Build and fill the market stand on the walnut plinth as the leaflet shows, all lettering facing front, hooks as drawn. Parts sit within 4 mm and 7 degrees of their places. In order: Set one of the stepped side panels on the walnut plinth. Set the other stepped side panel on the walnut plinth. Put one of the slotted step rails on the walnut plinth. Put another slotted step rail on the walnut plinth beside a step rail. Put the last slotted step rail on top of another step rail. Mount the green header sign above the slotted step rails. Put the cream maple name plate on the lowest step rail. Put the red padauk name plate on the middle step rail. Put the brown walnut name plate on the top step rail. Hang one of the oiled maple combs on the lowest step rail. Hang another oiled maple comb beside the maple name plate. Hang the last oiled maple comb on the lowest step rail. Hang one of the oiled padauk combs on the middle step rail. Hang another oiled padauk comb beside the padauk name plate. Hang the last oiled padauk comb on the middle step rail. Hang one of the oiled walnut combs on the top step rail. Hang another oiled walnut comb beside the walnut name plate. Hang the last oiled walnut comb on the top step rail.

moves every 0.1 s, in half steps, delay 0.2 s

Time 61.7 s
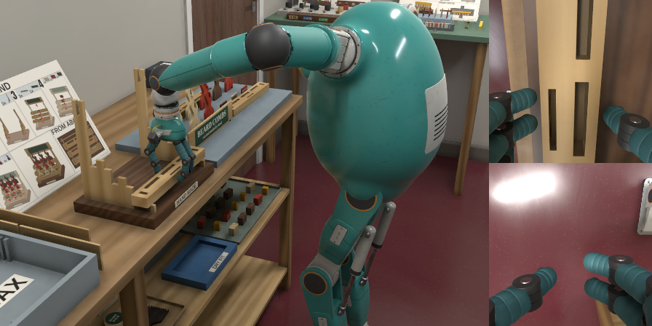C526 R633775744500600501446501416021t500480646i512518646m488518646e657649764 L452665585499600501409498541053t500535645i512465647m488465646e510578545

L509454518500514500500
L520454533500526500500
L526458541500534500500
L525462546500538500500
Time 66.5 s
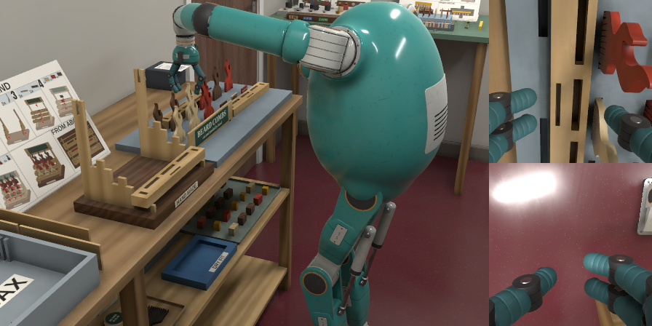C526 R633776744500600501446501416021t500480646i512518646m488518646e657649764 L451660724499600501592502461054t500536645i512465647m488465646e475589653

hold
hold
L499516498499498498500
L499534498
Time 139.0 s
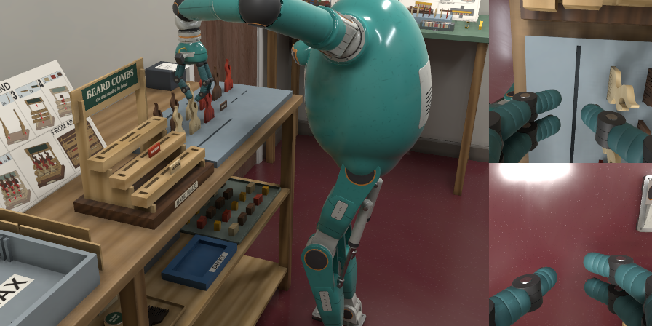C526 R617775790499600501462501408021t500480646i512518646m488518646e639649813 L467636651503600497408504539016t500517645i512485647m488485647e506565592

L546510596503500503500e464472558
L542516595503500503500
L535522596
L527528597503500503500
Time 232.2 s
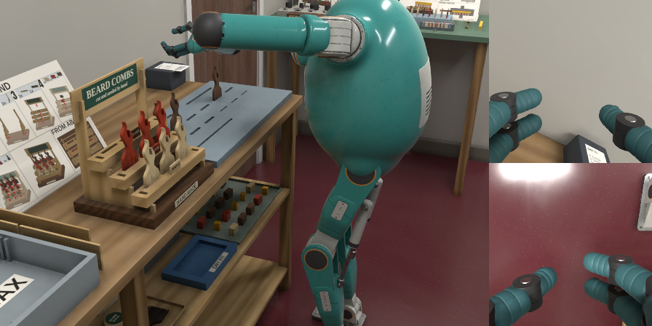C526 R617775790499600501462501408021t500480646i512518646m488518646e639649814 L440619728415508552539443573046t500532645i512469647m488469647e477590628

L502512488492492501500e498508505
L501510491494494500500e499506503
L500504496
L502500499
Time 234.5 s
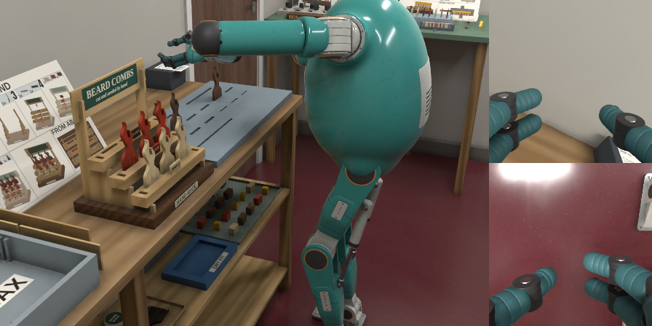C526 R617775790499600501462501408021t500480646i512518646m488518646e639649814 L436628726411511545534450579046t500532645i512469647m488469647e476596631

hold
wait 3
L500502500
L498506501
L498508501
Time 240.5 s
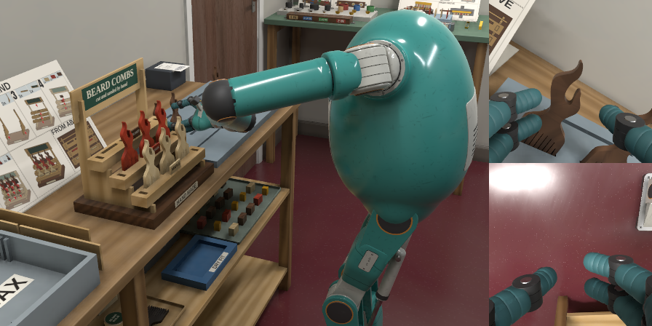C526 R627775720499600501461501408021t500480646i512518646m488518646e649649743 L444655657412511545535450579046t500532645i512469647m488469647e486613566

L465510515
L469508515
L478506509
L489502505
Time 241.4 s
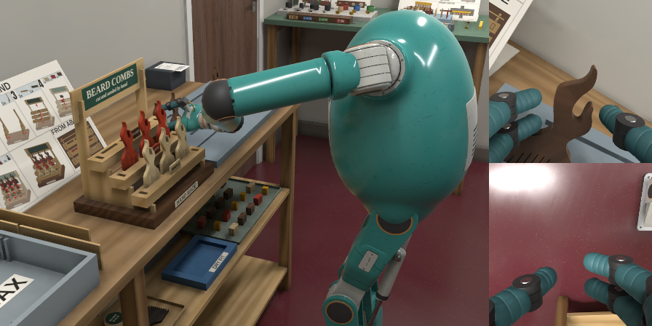C526 R627775720499600501461501408021t500480646i512518646m488518646e649649743 L436657660411512544534450580044t500531645i512470647m488470647e486614569

Lt500495500i500505500m500506500
Lt500495500i500505500m500506500
Lt500495500i500505500m500506500
Lt500499500i500505500m500506500
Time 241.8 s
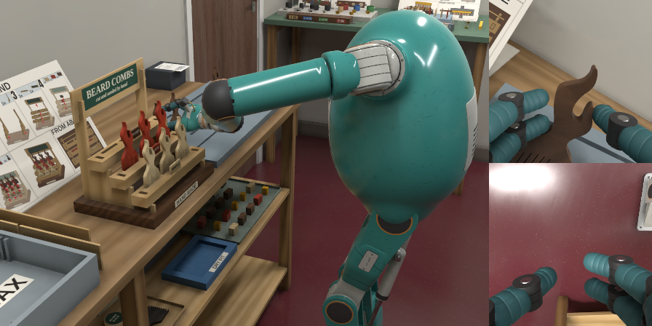C526 R627775720499600501461501408021t500480646i512518646m488518646e649649743 L436657660411512544533450580031t500525645i512477647m488478647e486614569

Lt500501500i500505500m500501500
Li500506500m500500499
Lt500493498i500502499m500505498
Lt500487496i500505497m500509497
Lt500484495i500508497m500511497
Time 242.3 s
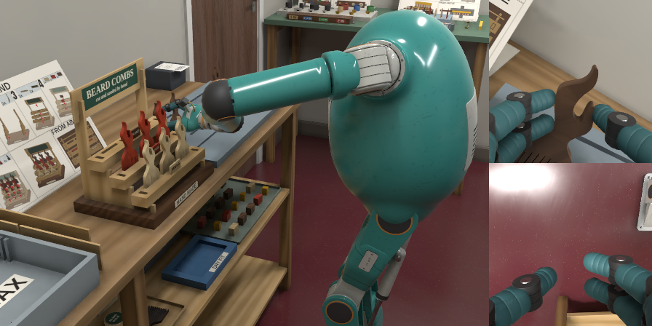C526 R627775720499600501461501408021t500480646i512518646m488518646e649649743 L436657660411512544533450580028t500526646i512481647m488480647e486614569

L500498500i500509497m500511497
L500486500t500489496i500508497m500510497
L500470500t500491497i500506498m500508497
L504454490501500502500
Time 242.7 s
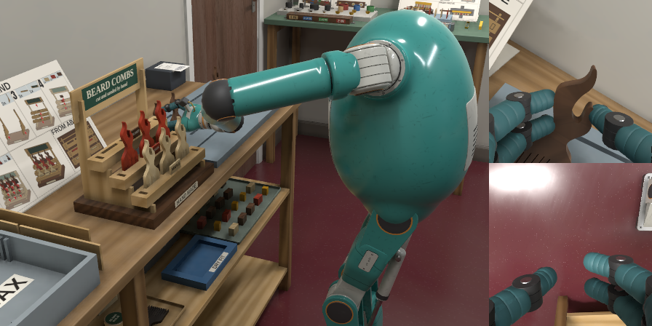C526 R627775720499600501461501408021t500480646i512518646m488518646e649649743 L437657660411512544533450580025t500523645i512481646m488481647e486613569

L510442476e499456470
L517428463501500502500m500508498e501446456
L521418452503500503500e507442443
L523414445503500503500t500490497i500507498m500509498
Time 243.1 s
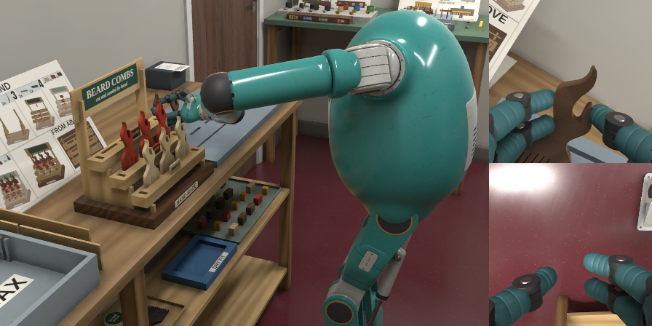C526 R627775720499600501461501408021t500480646i512518646m488518646e649649743 L438645657411511544534450580026t500523645i512481646m488480646e486605563

L525412444503502503500t500489497i500508498m500510497
L525412446503502503500t500487496i500509497m500511496
L523412445m500512496
L518416439503500503500t500489497i500508498m500510497
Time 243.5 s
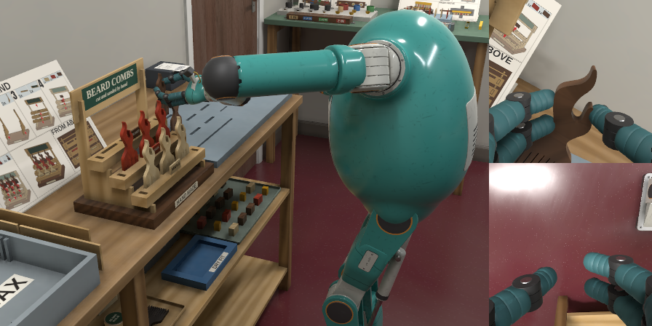C526 R627775720499600501461501408021t500480646i512518646m488518646e649649743 L444626645411508545536449578025t500523645i512481646m488480647e490592548

L510424429504500505500t500491497i500506498m500508497
L494446418505500507500
L479464407506500508500m500508498
L466484402506500508500
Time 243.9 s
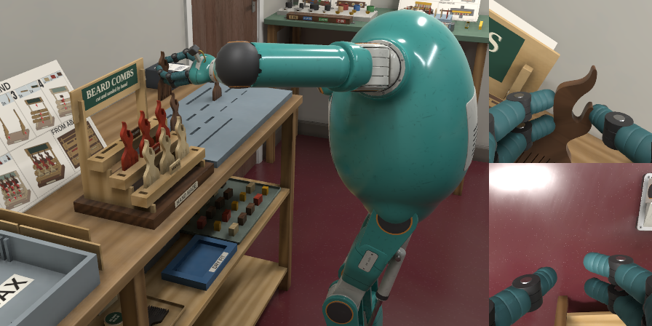C526 R627775720499600501461501408021t500480646i512518646m488518646e649649743 L447609630411504546537448577026t500523645i512481646m488481647e501582530

L459498400508500508500
L455506402508500508500
L455506402506500508500
L455506402506500508500
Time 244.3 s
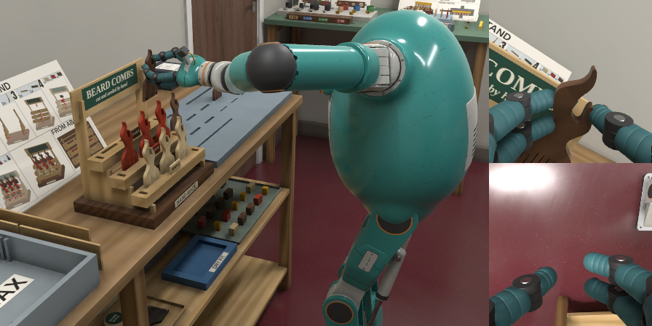C526 R627775720499600501461501408021t500480646i512518646m488518646e649649743 L439606609411496546541447574026t500523645i512480646m488480647e515581515

L455506402508500508500
L456512404508500508500
L457522407505500507500
L468544429504500505500
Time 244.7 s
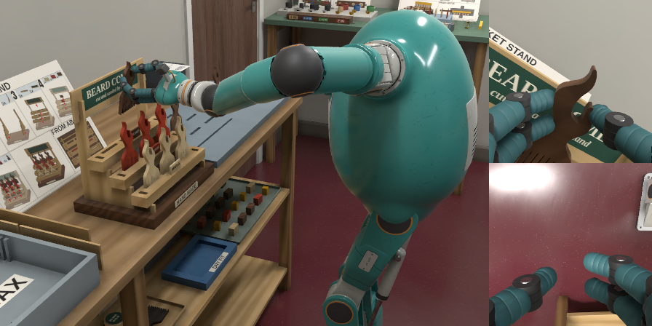C526 R627775720499600501461501408021t500480646i512518646m488518646e649649743 L429607587412489546544446572026t500523645i512480646m488480647e524580510

L479560455503500503500
L489558479e474520511
L497542493501500502500
L501520502
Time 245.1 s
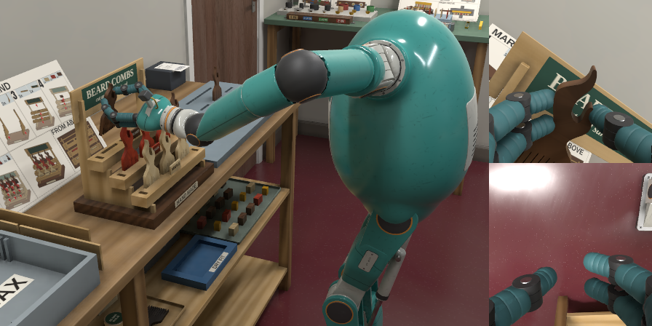C526 R627775720499600501461501408021t500480646i512518646m488518646e649649743 L423617574412485546546446570026t500523645i512480646m488480647e521583510

hold
hold
hold
hold
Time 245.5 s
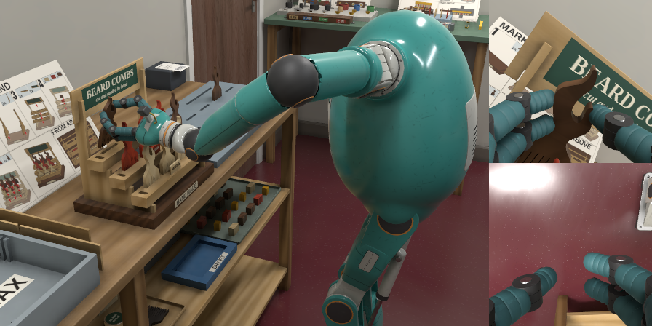C526 R627775720499600501461501408021t500480646i512518646m488518646e649649743 L423621573413484546547446570026t500523645i512480646m488480647e520585511

hold
L498500501
hold
L498500501
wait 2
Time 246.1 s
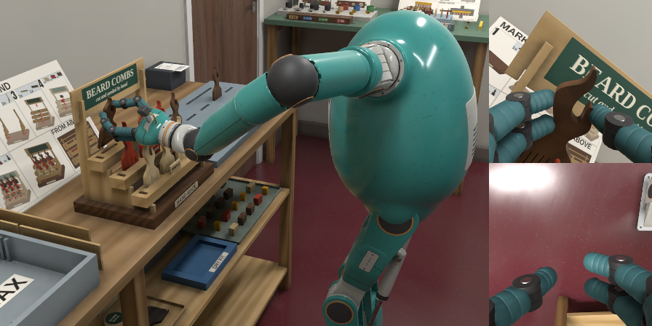C526 R627775720499600501461501408021t500480646i512518646m488518646e649649743 L422621574412484546546446570026t500523645i512480646m488480647e520585511

L502500499499500498500m500509497
L504502498496498495500
L505504496496498495500
L503506497498498496500
L503508497
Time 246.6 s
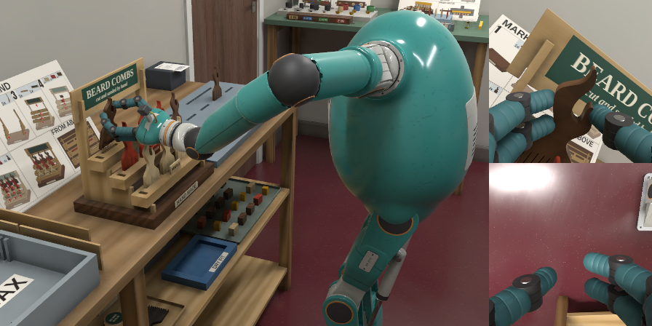C526 R627775720499600501461501408021t500480646i512518646m488518646e649649743 L423622573412487545545446571026t500523645i512481646m488481647e521584510

L506506498
L507506497
L506506498499500498500
L492502501494500490500
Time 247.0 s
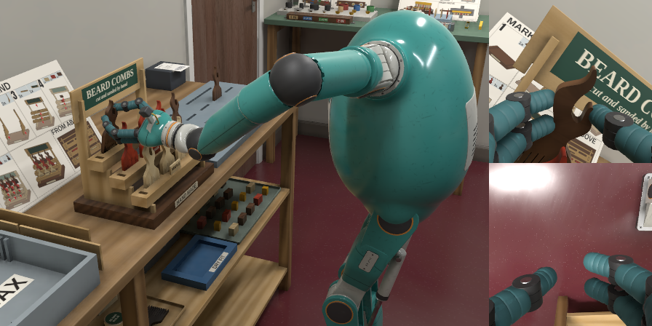C526 R627775720499600501461501408021t500480646i512518646m488518646e649649743 L424623573411488545544446572026t500523645i512481646m488481647e521584510

L480496508487498479500
L477496514479498476500m500510497
L483498518478498479500
L491498515487500488500m500509497
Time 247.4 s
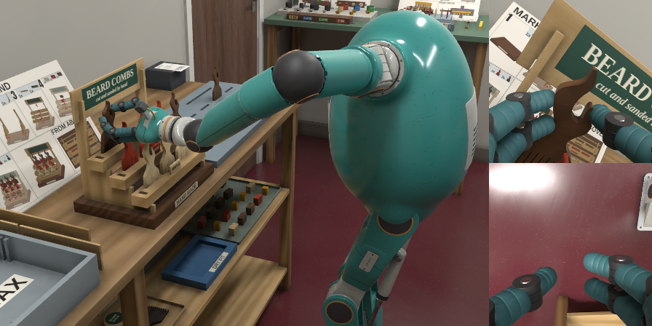C526 R627775720499600501461501408021t500480646i512518646m488518646e649649743 L421624574410503544536448577026t500523645i512481646m488481647e523581510

hold
hold
hold
L498508501499500498500
L496516502498500496500
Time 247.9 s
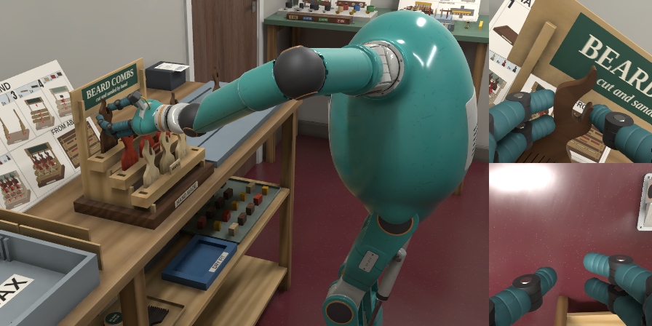C526 R627775720499600501461501408021t500480646i512518646m488518646e649649743 L420624576411510544534450580026t500523645i512481646m488481647e523581510

L496518502498500494500
L497514499t500493498i500504499m500507498
L498508501t500498499i500502499m500502499
Lt500501500i500499500m500499500
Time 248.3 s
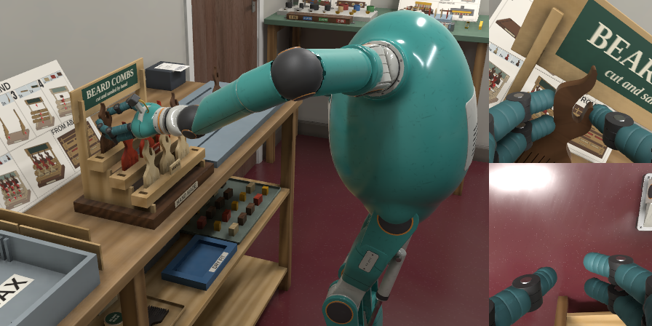C526 R627775720499600501461501408021t500480646i512518646m488518646e649649743 L419627576411513544532450581026t500523645i512481646m488481647e521581511

Lt500502500i500498500m500498500
Lt500503500i500496500m500497500
Lt500504500i500495500m500496500
Lt500507500i500492500m500491500
Lt500504500
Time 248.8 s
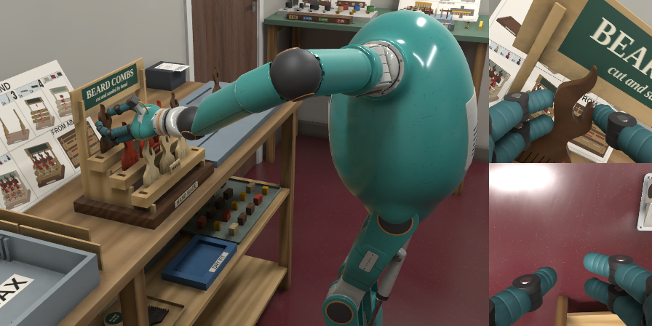C526 R627775720499600501461501408021t500480646i512518646m488518646e649649743 L419627576411513544532450581032t500527645i512478646m488478647e521582511

Lm500495500
Li500498500
L504498498
L517494493
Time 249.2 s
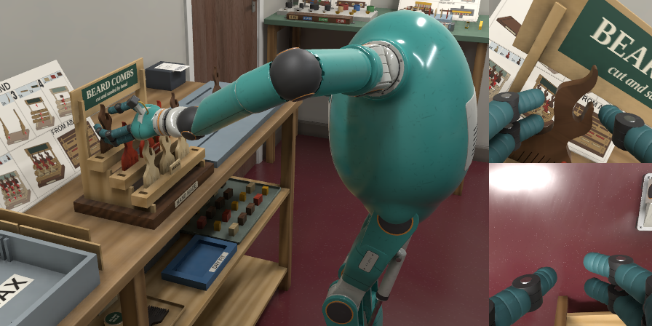C526 R627775720499600501461501408021t500480646i512518646m488518646e649649743 L419627576411513544532450581044t500531645i512471646m488470647e521582511

L528482489t500501500i500499500m500499500
L524452490
L516422496i500499500
L513410510
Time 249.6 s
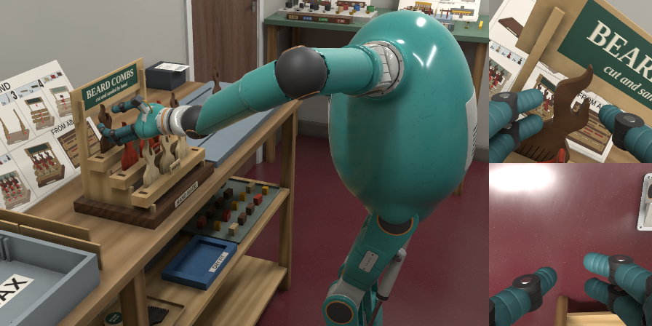C526 R627775720499600501461501408021t500480646i512518646m488518646e649649743 L423624575411513544532450581045t500532645i512470646m488470647e526579508

L516414528
L530448557
L544486579
L548508590
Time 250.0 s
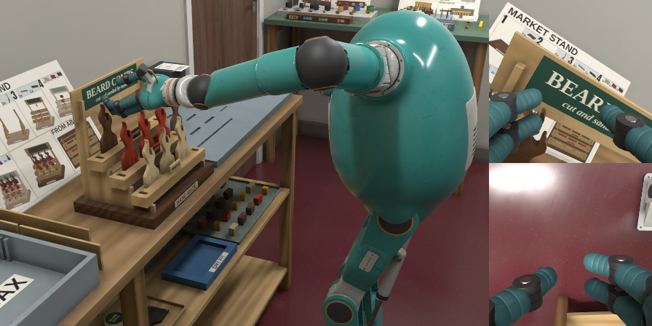C526 R627775720499600501461501408021t500480646i512518646m488518646e649649743 L427606579411513544532450581046t500532645i512470646m488469647e532575507

L550512594
L550510594e443510530
L549512592501500502500e436510539
L550510594
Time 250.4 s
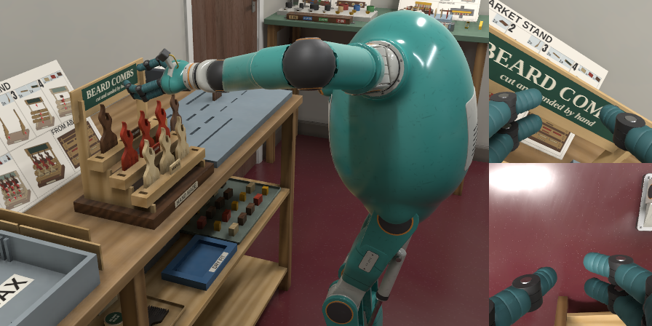C526 R627775720499600501461501408021t500480646i512518646m488518646e649649743 L438608598411514544532450581046t500532645i512469646m488469647e522577512

L550518594
L549510592
L549510592501502502500
L549514592
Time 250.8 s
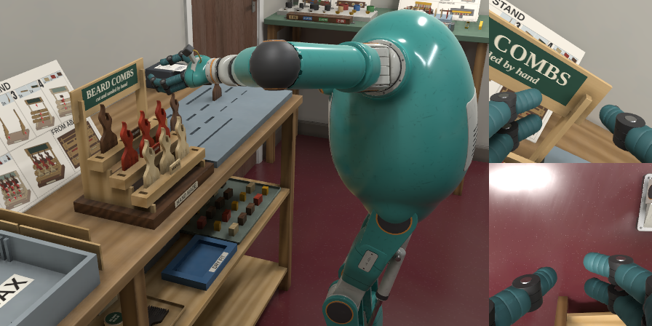C526 R627775720499600501461501408021t500480646i512518646m488518646e649649743 L449610619411513544532450581046t500532645i512469646m488469647e506581524

L547516593e428524608
L539526594e436530617
L527540591e449542616
L513554583501500502500
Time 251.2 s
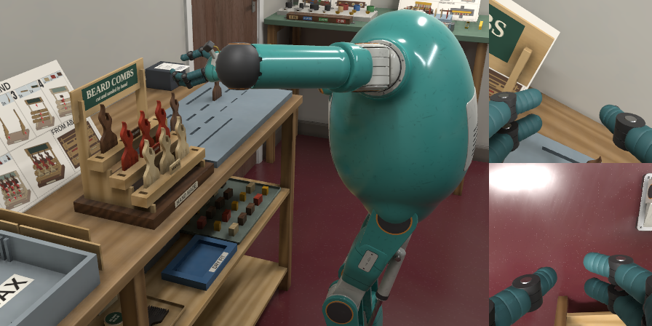C526 R627775719499600501461501408021t500480646i512518646m488518646e649649743 L459614639411512545533450580046t500532645i512469646m488469647e490588547

L499572576
L490578571
L486580566
L484582565
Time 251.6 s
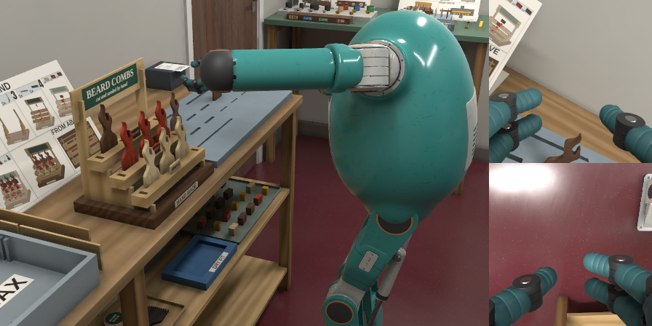C526 R627775720499600501461501408021t500480646i512518646m488518646e649649743 L461627657411512544533450580046t500532645i512469646m488469647e484600568

L483580563
L484576561
L486570555501502502500
L489554541
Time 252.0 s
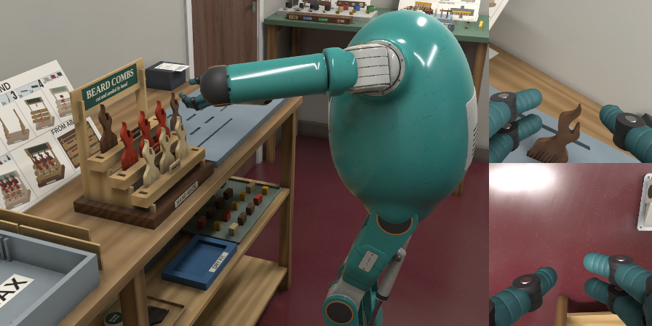C526 R627775720499600501461501408021t500480646i512518646m488518646e649649743 L457644672411512544533450580046t500532645i512469646m488469647e485613582

L494534526
L496516512
hold
hold
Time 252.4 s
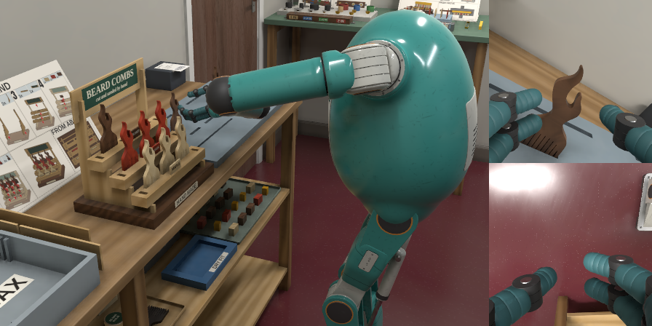C526 R627775720499600501461501408021t500480646i512518646m488518646e649649743 L455655680411511545534451580046t500532645i512469646m488469647e487619589

hold
hold
hold
L502500499
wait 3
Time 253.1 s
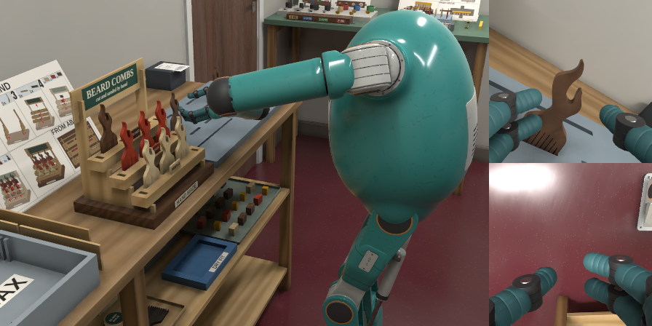C526 R627775720499600501461501408021t500480646i512518646m488518646e649649743 L455655680411511545534450580046t500532645i512469646m488469647e487619588

L491502504
L480504508
L469508513
L465510515
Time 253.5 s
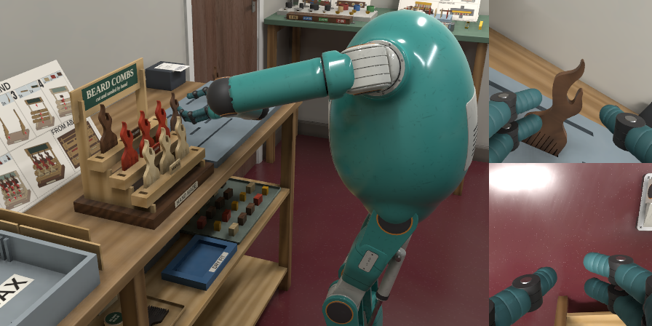C526 R627775720499600501461501408021t500480646i512518646m488518646e649649743 L453655681411511545534451580046t500532645i512469646m488469647e487619589

L470508512
L478506509
hold
hold
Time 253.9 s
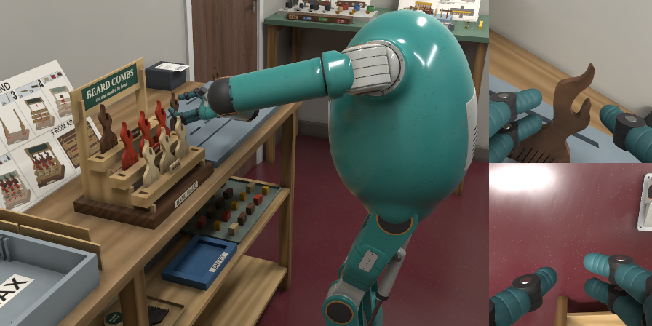C526 R627775720499600501461501408021t500480646i512518646m488518646e649649743 L446657683411511545534450580046t500532645i512469646m488469647e488619591

L500500500
Lt500495500i500505500m500505500
hold
Lt500495500i500505500m500506500
Lt500495500i500505500m500506500
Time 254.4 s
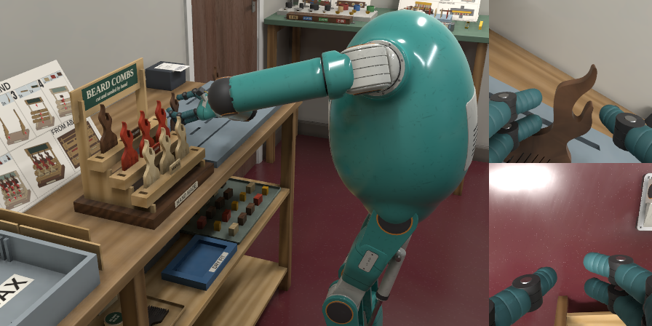C526 R627775720499600501461501408021t500480646i512518646m488518646e649649743 L446657683411511545534450580041t500530645i512472646m488471647e488619591

Lt500495500i500505500m500506500
Lt500495500i500505500m500506500
Lt500499500i500505500m500506500
Lt500501500i500505500m500500499
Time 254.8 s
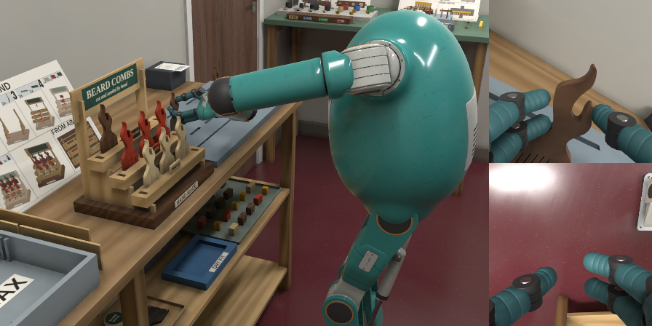C526 R627775720499600501461501408021t500480646i512518646m488518646e649649743 L446657683411511545534450580030t500524646i512478646m488478647e488619591

Lt500497499i500501500m500503499
Lt500490497i500503499m500506498
Lt500485495i500506497m500509497
Lt500485495i500509497m500511497
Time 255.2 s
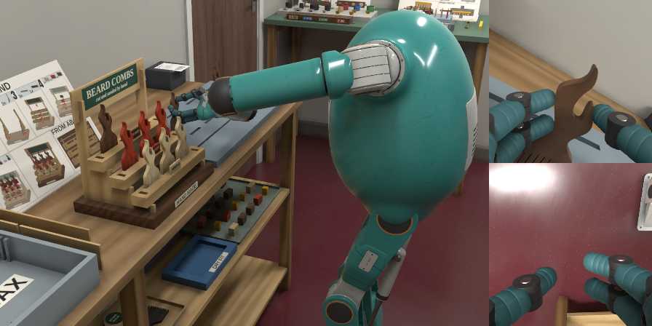C526 R627775720499600501461501408021t500480646i512518646m488518646e649649743 L446657683411511545534450580028t500525646i512480647m488480647e488619591

L500492500i500509497
L500478500t500489497i500508498m500509498
L506460498t500491497i500506498m500508497
L517448493
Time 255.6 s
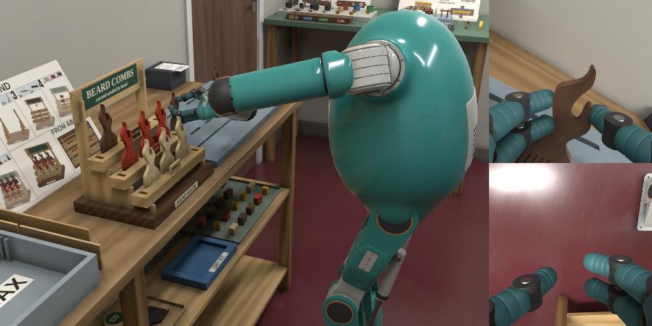C526 R627775720499600501461501408021t500480646i512518646m488518646e649649743 L446656683411511545534450580025t500522645i512480646m488480647e487618590

L528434484
L536418472m500508498
L536414457501498502500i500507498
L531416444502498504500t500489497i500508498m500509498e493442451
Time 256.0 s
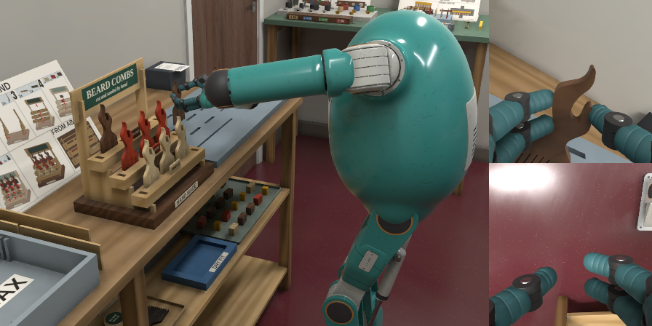C526 R627775720499600501461501408021t500480646i512518646m488518646e649649743 L451643681411511545534450580026t500522645i512480646m488480646e485610586

L517422430502500504500t500488496i500509497m500511497
L503432419504500505500t500487496i500510497
L490446409505500507500
L480454404506500508500
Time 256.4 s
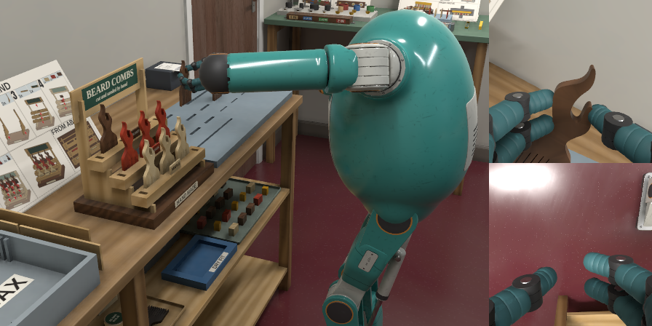C526 R627775720499600501461501408021t500480646i512518646m488518646e649649743 L456625667411508545535450579025t500522645i512480646m488480647e484598571

L470464402508500508500t500489497i500508498m500510497
L466472402507500506500t500491498i500506498m500508498
L465474400505500507500t500491497
L463474400506500508500
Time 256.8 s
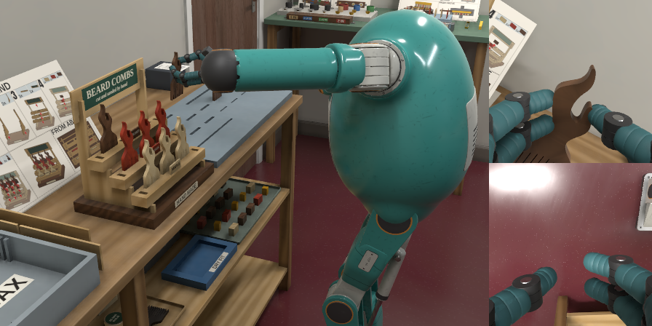C526 R627775720499600501461501408021t500480646i512518646m488518646e649649743 L451616646411501545538449577026t500522645i512480646m488480647e490592547

L463476400506500508500
L463474400506500508500
L464476402506500508500
L463480400505500507500
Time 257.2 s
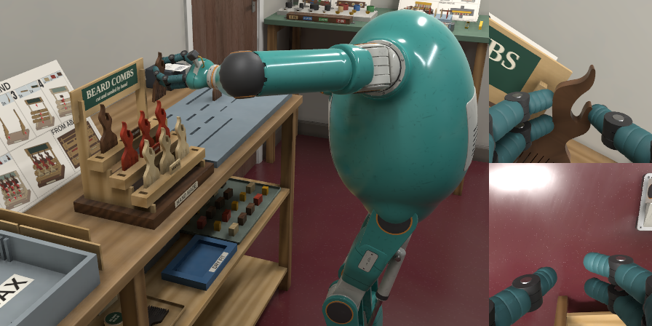C526 R627775720499600501461501408021t500480646i512518646m488518646e649649743 L443610624411494545541448575026t500522645i512480646m488480647e503586526

L464492398507502506500
L464506398508502508500
L467530414505500507500
L476558443
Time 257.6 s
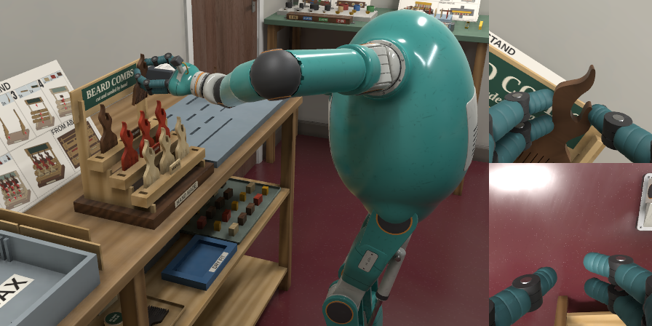C526 R627775720499600501461501408021t500480646i512518646m488518646e649649743 L435607602412487546545447572026t500522645i512480646m488480647e517583513

L487568469502500504500e485520506
L495554489
L500530500
L502516499499498498500
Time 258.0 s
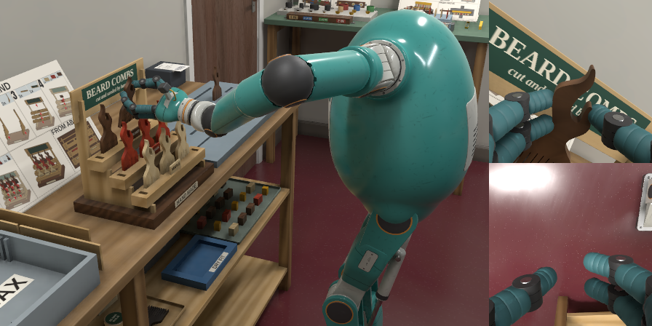C526 R627775720499600501461501408021t500480646i512518646m488518646e649649743 L431618591413484546547447571026t500522645i512480646m488480647e516586513

hold
hold
hold
hold
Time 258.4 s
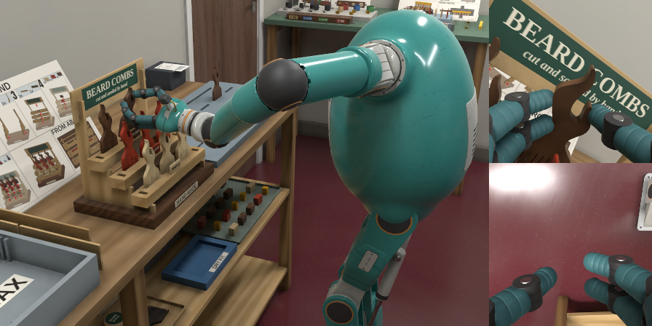C526 R627775720499600501461501408021t500480646i512518646m488518646e649649743 L431621591412484545546447571026t500522645i512480646m488480647e515587514

hold
L498498501
L496498502
hold
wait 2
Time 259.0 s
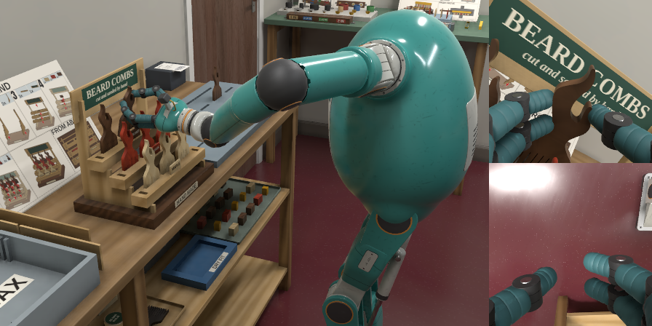C526 R627775720499600501461501408021t500480646i512518646m488518646e649649743 L431621591412484545546447571026t500522645i512480646m488480647e515587514

L500502500499500498500
L500504500500500496500
L499506498
L499508498499500498500
L502508499
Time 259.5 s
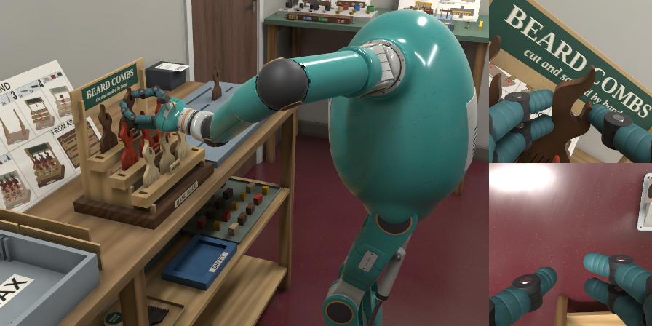C526 R627775720499600501461501408021t500480646i512518646m488518646e649649743 L431622591412486545545446571026t500522645i512480646m488480647e515587514

L506506498
L507506497
L505504496499498498500
L492502501493498488500
